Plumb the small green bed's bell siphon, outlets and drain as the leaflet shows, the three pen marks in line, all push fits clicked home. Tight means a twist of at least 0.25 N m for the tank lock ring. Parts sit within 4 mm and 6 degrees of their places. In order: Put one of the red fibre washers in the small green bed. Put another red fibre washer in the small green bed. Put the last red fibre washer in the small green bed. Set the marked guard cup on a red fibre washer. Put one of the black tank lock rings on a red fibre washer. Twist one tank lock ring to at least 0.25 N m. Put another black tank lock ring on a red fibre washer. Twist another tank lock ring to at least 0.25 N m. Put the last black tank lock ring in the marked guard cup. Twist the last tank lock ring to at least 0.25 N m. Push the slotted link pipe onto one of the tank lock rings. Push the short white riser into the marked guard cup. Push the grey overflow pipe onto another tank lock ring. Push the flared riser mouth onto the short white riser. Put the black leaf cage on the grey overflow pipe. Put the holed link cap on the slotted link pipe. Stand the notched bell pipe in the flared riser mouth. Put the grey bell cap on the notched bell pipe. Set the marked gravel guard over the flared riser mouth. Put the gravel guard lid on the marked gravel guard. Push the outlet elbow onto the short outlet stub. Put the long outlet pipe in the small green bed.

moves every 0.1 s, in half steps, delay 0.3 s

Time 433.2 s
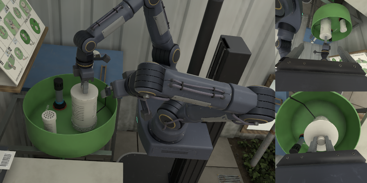C539 R472693485500600500537500407025e526598529 L508644429474573563408500461110e600616396

hold
hold
R501494502 L503500503500500500476
R503472505 L505500504501494498500
R505448512500502500540 L510502503501488496500
R514440533500510500540e534480526 L512504501502486494500
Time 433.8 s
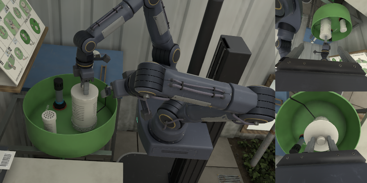C539 R472693485501600500537500407040e526598529 L508644429474573563408500461110e600616396

R522450554500520500531 L514504502502484494500
R531482577500526500500 L518506503503476490500
R534514594500530500500 L520508503506468487500
R529532606500534500500 L522510504506464485500
R519538603500532500500 L521510506504466485500
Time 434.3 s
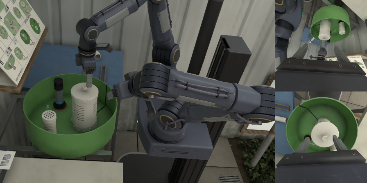C539 R475681493501600500528500404085e534593538 L510646429470573561413505451086e605617400

R511542603500532500500 L519510505504466485500
R504542605502532501500 L519510507504466485500
R496540605502532501500 L516508509504466485500
R492538606500532500500 L515508513503464482500
R487538606500534500500 L515508514503464482500
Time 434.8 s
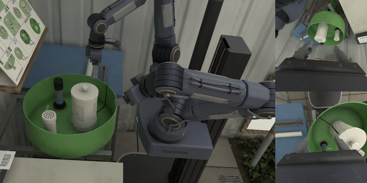C539 R480691520501600499498499400085e540591551 L515648430461575553435519426086e615619409

R483538605500534500500 L514510516503466482500
R481538605502532501500 L510508515505466483500
R481536605502532501500 L510508517505466483500
R481534605500532500500 L509506521503468480500
R483532607500534500500 L508506525503468480500
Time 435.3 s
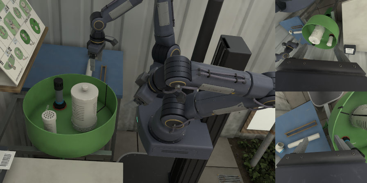C539 R477701548501600499468500405085e535593557 L519651434458581542466529411086e620617421

R485530606502532501500 L503506526503468480500
R487530608501532502500 L503506528503466480500
R487528608501532502500e457526521 L502504532504468478500
R487526606500532500500 L499502533504470478500
R487522606500534500500 L496502536504468478500
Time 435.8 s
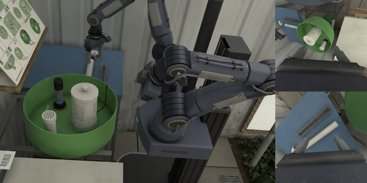C539 R472710576501600500441500419085e525598562 L520653440462586532501535406086e619613431

R489522607500534500500 L495504540504468476500
R490522609502532501500 L494502544504470476500
R491526607502532501500 L490500545506470477500
R493532600502532501500 L489498547506472479500
R495538592502530501500 L487498548504474478500
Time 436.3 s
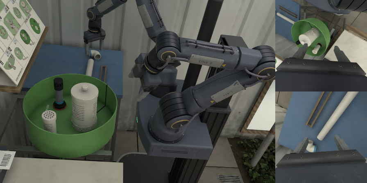C539 R469717605501600499419500441085e513608571 L519654450472593525535534413086e612606438

R496540565501520502500 L489498539503480482500
R498538539499510502500 L492498529504484485500
R498522514 L494498521505488491500
R501506504 L496498515502492492500
R502498499502500501500 L500498508501496496500
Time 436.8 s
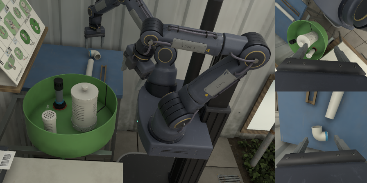C539 R467727628500600500408500462085e505620582 L515654462485596523560528425086e602599440

hold
hold
hold
hold
hold
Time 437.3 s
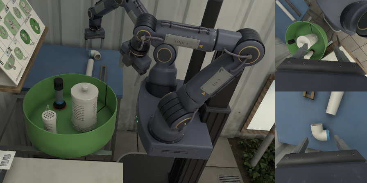C539 R466729630500600500407500462085e504621582 L514653465488596524565526429086e599598440

R501496498 L503498497
R501496496 L504498495
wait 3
R502514499
R502532499
R502542499 L502500499
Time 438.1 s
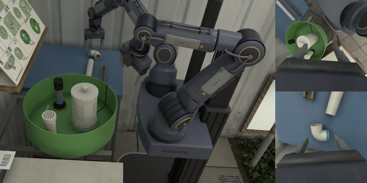C539 R466729629500600500407500462085e504621582 L515653464488596524565526429086e599598440

R502542499
R503538497
R505532497
R502518499
R502504499
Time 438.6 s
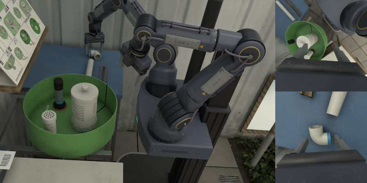C539 R467739629500600500407500462085e501627584 L515653464488596524565526429086e599598440

hold
hold
R501498498500500500462
hold
R502498501
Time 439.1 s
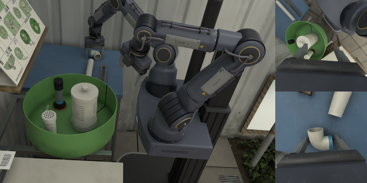C539 R467742629500600500407500462085e500628585 L515653464488596524565526429086e599598440

hold
hold
hold
hold
hold
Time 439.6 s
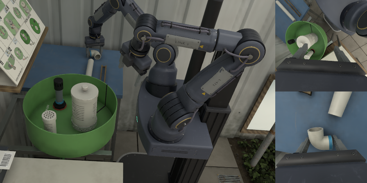C539 R467742629500600500407500462060e500628585 L515653464488596524565526429086e599598440

R501494496
R502478492498500501500 L498500499503498497500
R502456484495500503500 L494502500507494491500
R504432472491498504500 L491502502507494490500
R503414457486496505500 L491502502507494490500
R505402445481496507500 L489502501508492488500
